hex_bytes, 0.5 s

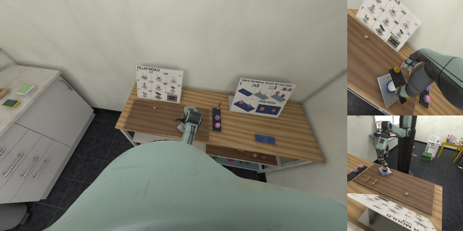R 94 792 450, 0 100 0, 8 0 100, 72, tips 19 10 149, 31 102 150, 8 101 149, -14 48 79. Camera 979, 0 86 52, 100 0 0

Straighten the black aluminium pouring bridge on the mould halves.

78C8078007F7802C6C5FD800800800800800800800800800800800800
